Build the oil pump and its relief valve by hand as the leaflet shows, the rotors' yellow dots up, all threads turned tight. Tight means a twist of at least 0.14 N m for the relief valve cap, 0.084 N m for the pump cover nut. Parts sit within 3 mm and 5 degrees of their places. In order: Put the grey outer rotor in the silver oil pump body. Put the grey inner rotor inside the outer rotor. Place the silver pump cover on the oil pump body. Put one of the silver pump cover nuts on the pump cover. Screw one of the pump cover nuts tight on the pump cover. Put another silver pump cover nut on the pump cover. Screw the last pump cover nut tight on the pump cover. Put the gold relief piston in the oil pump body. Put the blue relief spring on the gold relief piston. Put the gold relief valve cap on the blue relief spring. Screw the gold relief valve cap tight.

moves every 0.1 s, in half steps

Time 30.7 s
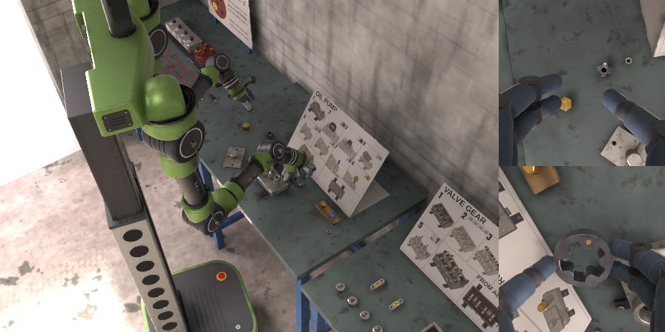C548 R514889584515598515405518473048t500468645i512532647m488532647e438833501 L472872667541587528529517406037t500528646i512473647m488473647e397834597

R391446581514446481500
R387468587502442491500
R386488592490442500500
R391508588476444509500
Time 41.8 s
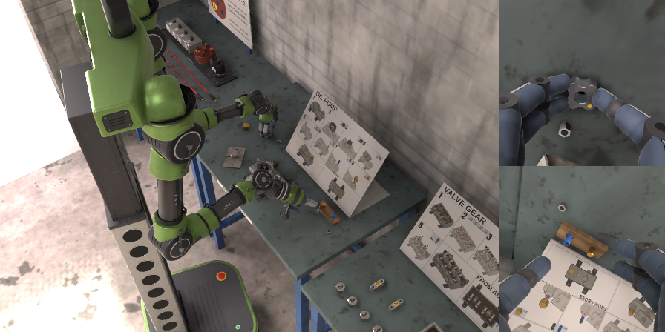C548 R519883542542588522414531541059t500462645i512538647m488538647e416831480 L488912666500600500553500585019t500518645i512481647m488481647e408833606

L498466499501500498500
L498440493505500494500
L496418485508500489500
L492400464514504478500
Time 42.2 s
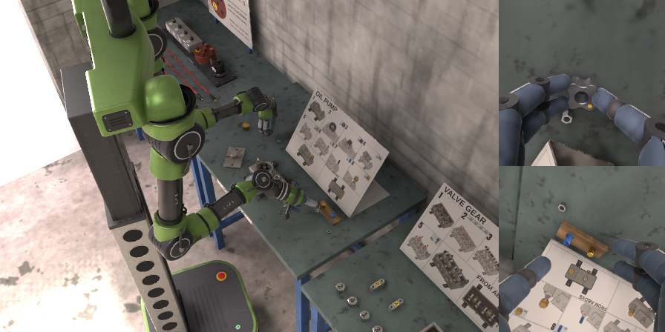C548 R519883543542588522414531541059t500462645i512538647m488538647e416831480 L488905665502600502553497585019t500518645i512481647m488481647e405833604

L489392442521508468500
L485398411523514462500
L481410386522520461500
L481430366516526469500
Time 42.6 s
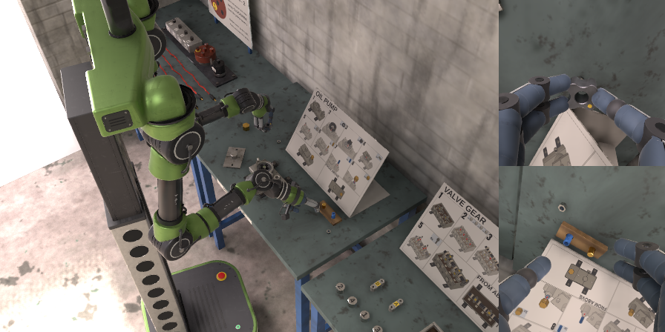C548 R519883542542588522414531541059t500462645i512538647m488538647e416831480 L487889654520597512556478580019t500518645i512481647m488481647e388833595

L482448354508532479500
L483470350500536493500
L484488348495538506500
L487512355491538526500
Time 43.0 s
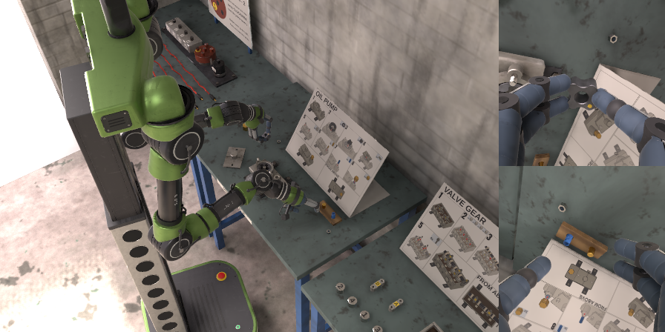C548 R519883542542588522414531541059t500462645i512538647m488538647e416831481 L484883631529595511567471568019t500518645i512481647m488481647e372829595

L490528364488536539500
L493544390487530548500
L497548415489524547500
L498538446492514537500
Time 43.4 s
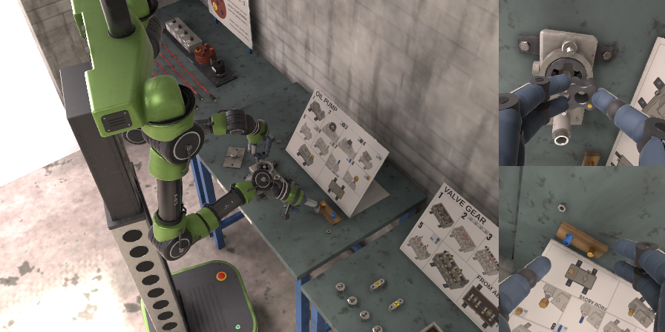C548 R519883542542588522414531541059t500462645i512538647m488538647e416831481 L483888613509600502582491557019t500518645i512481647m488481647e377831600

L499522472494508521500
hold
hold
hold
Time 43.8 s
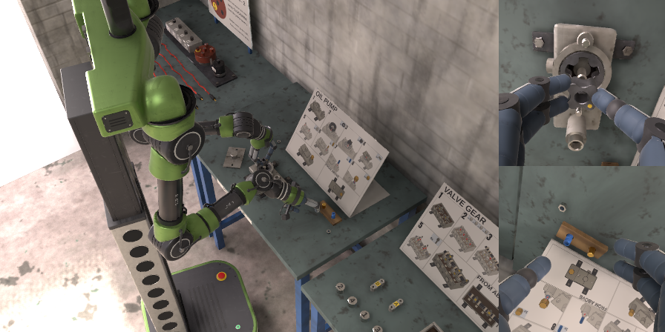C548 R519883542542588522414530541059t500462645i512538647m488538647e416831481 L482891609500600500584500554019t500518645i512481647m488481647e381832601

hold
L498508499
L498518499500502500500
L497526500
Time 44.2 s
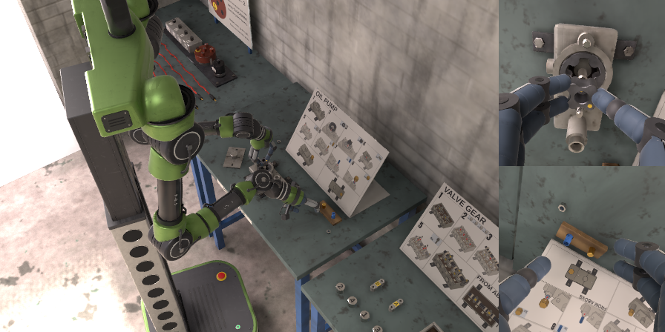C548 R519883542542588522414531541059t500462645i512538647m488538647e416831481 L482892609500600500584500554019t500518645i512481647m488481647e381832601

L497532500
L497532500
L497530500
L497526500t500489496i500512496
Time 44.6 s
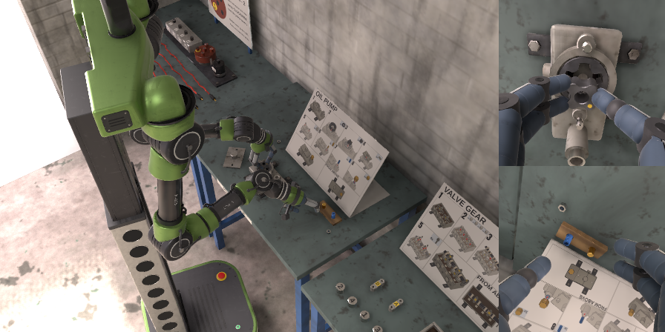C548 R519883542542588522414531541059t500462645i512538647m488538647e416831481 L482897609500600500585500553019t500518645i512481647m488481647e382832601

L497522500
L498514499
hold
L498502499
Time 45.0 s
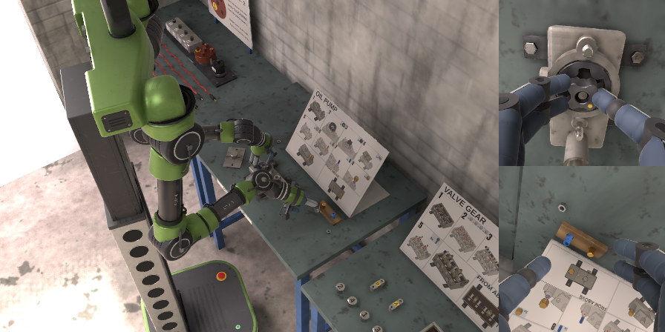C548 R519883542542588522414530541059t500462645i512538647m488538647e416831481 L482900609500600500585500553019t500518645i512482647m488482646e382832601

hold
hold
R496496502508514503500t500508501i500492500m500492500 L498500499500502500500t500494498i500506498m500506498
R492492507515528506500t500502500i500498500m500498500 Lt500499500i500500501m500501500
R486490515524544511500t500508499i500494499m500494499 L498498499t500501500i500498500m500498500
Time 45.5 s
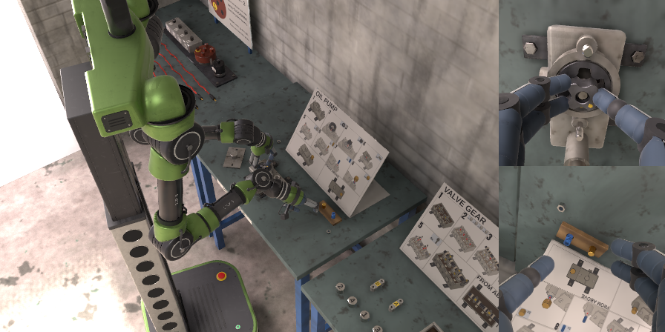C548 R519883543542588522416528546051t500466646i512534647m488534647e417831481 L482900609500600500585500553020t500519645i512482647m488481647e382832601

R479488522530556513500t500505500i500495500m500495500 L497494500t500502500i500497500m500497500
R473488530535562517500 L497478500500498500500t500503500i500496500m500496500
R466488535538564519500t500503500i500495500m500495500 L498456503501496498500t500503500i500496500m500496500
R461488541539564522500t500504500 L496424509502488497500t500503500
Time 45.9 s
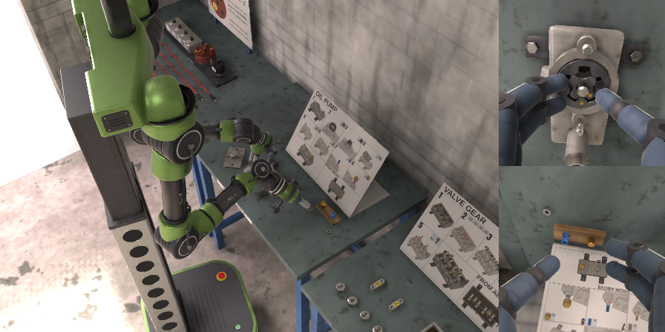C548 R515881547542587525433511573042t500471645i512529647m488529647e421832483 L482898609500600500585500553027t500522645i512478647m488478647e381832601

R457490547539564522500t500511497i500492498m500492498 L491398518504480498500
R454492551539564525500t500502500i500498500m500498500 L483378535506466495500t500502500
R452492554539564525500t500498501m500500501 L479372552508454493500
R449494557540562527500i500502501 L471380571508442489500
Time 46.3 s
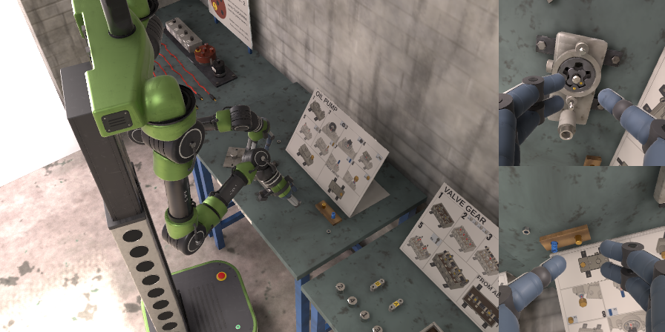C548 R509880555541586529463487592033t500475645i512525646m488525646e426833486 L481881614503600503576496565031t500525645i512476647m488476647e380832601

R448494559541562529500 L467396583511434486500
R445494559540560530500 L463414592512428484500
R445494559540560530500t500499500i500501500 L459430597512426481500
R444496561540560533500 L460442600510426480500
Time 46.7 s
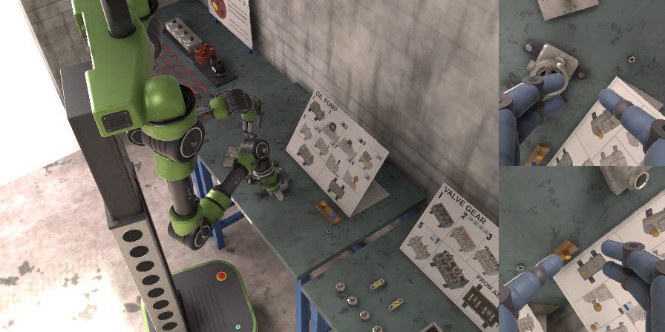C548 R501879564539585535498463593037t500472646i512526646m488527647e430833490 L476866628509599510547487587032t500525645i512476647m488476647e379831599

R446496562539560535500 L459452601510428477500
R444498561537558538500 L460462603510428477500
R444498561535558539500 L459470604508428476500
R445500563534558541500 L459474604508428473500
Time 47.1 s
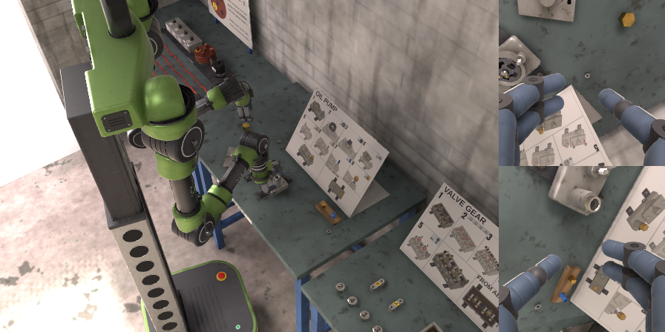C548 R492879574535584540534448578038t500472646i512527647m488527647e432834494 L470859644515597519508480598032t500525645i512476647m488476647e379831596

R445500563533558542500 L458480606506430472500
R445500563530558543500 L456486607506430469500
R443500562529558544500 L456492607504432468500
R444500561526560545500 L459498604502432467500
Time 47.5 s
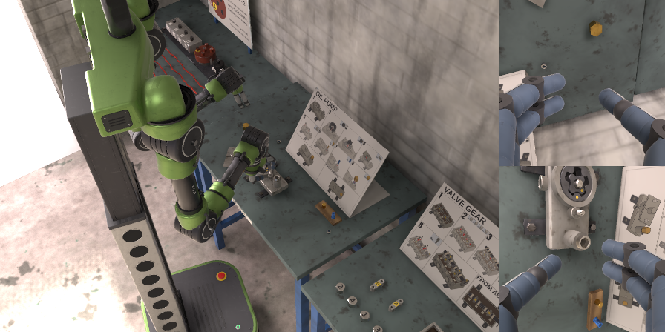C548 R484879585530584544567448553038t500472646i512527647m488527647e434834496 L464857661522593528468480593032t500525645i512476647m488476647e383832593

R444502561525560546500 L461506598501434466500
R447502560524560548500 L466512585500440470500
R447502560522560547500 L471516568499450474500
R447502560519560547500 L480512543499466482500
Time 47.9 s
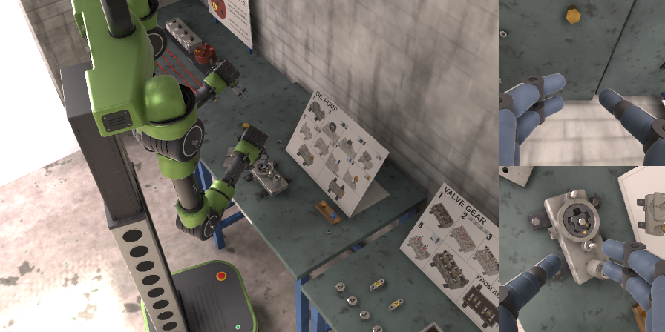C548 R475879594524585546591463521038t500472646i512527647m488527647e435834498 L459858676527589536437489577032t500525645i512476647m488476647e388833592

R447504557518562546500 L489506522500482490500
R448504556517562548500
R448504556515562546500
R449506554514562548500
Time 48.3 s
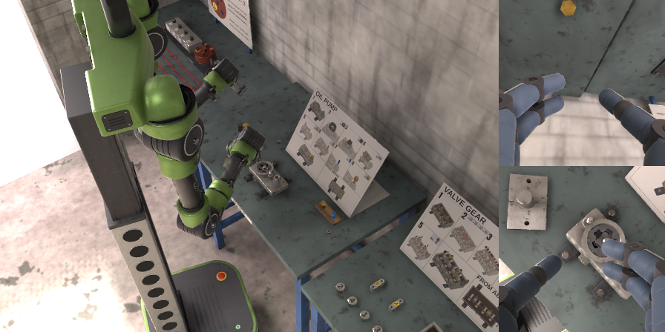C548 R468880603519586547598484490038t500472646i512527647m488527647e435834499 L457859679528588538430492571032t500525645i512476647m488476647e389833592

R452506554512562547500
R453508552512564547500
R454508551511564546500
R457510547509564544500
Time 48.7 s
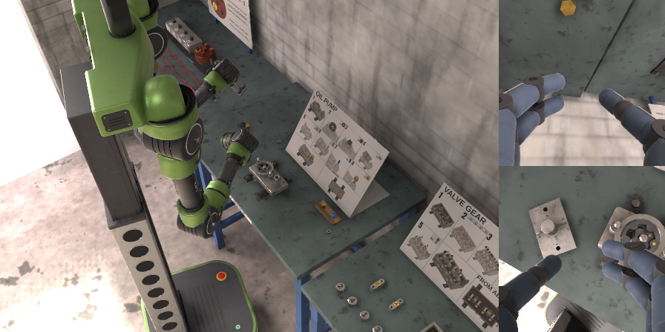C548 R460882613512588547588513453038t500472646i512527647m488527647e435834499 L457859679528588538430492571032t500525645i512476647m488476647e389833593

R456510545507564543500
R459512541507566543500
R463514539507566540500
R468516533507566540500
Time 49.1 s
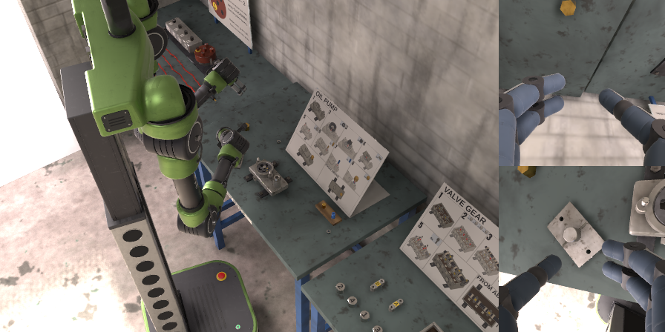C548 R454884620508589546561532427038t500472646i512527647m488527647e434834499 L457859679528588538430492571032t500525645i512476647m488476647e389833593

R473516530505566539500
R479516522503560535500
R484514515503552530500
R488510509503534520500
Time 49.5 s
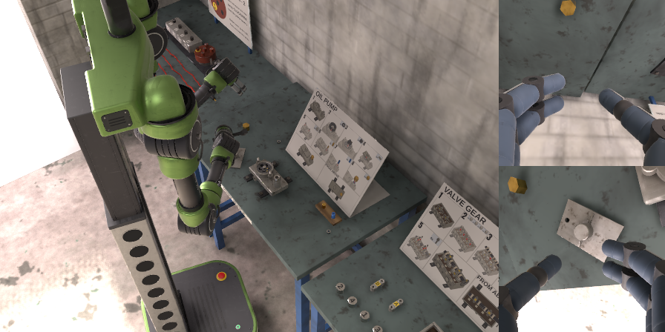C548 R450887624506589545526542413038t500472646i512527647m488527647e434834500 L457859679528588538430492571032t500525645i512476647m488476647e389833593

hold
R494500501502508504500
hold
hold
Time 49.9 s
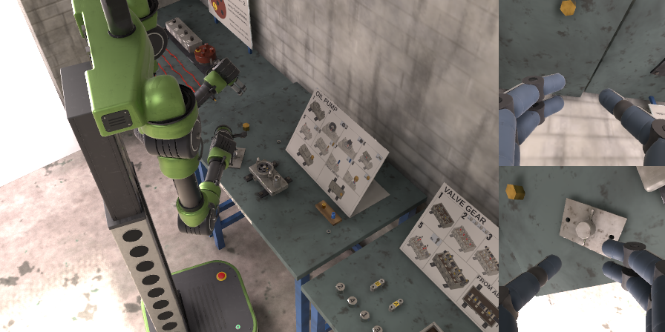C548 R449887625506589545517544412038t500472646i512527647m488527647e434834500 L457859679528588538430492571032t500525645i512476647m488476647e389833592

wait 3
R500500497
hold
hold
L498498496
hold
hold
R500514510489500502500
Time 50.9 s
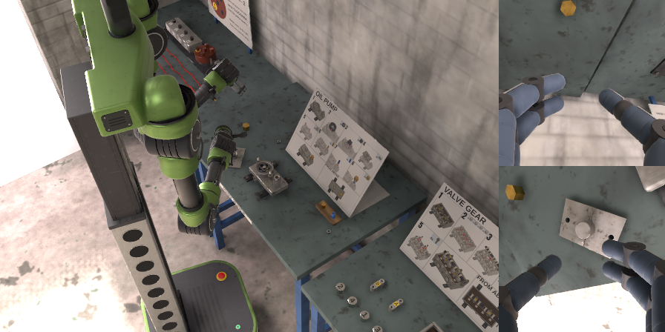C548 R449887625506589545517544412038t500472646i512527647m488527647e434834500 L457859679528588538430492571032t500525645i512476647m488476647e389833592

R502530524475500504500
R505544544455500506500
R508554556442500507500
R509562557440500507500
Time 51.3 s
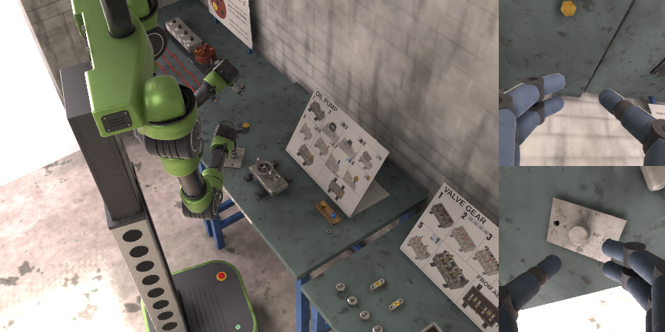C548 R450894630503596528516527405038t500472646i512527647m488527647e436832513 L457859679528588538430492571032t500525645i512476647m488476647e389833592

R507566550445502506500
R505566534459502504500
R503564520473500502500
R501554506
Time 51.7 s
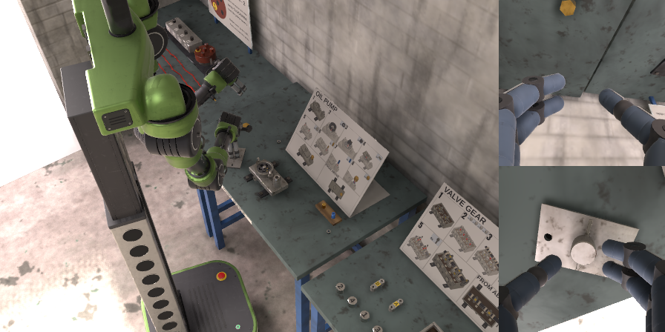C548 R451906636500600501515501401038t500472646i512527647m488527647e440825535 L457859679528588538430492571032t500525645i512476647m488476647e389833592

R500542500494500501500
R500526497
L500498497
hold
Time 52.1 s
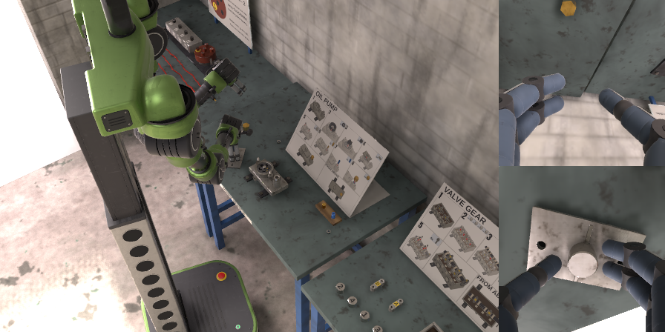C548 R451910636500600500515500401038t500472646i512527647m488527647e441822540 L457859679528588538430492571032t500525645i512476647m488476647e389833592

R498500499
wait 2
R498500499t500505500i500495500m500494500
R498500499500502500500
R498498499500500500500t500506500i500495500m500494500
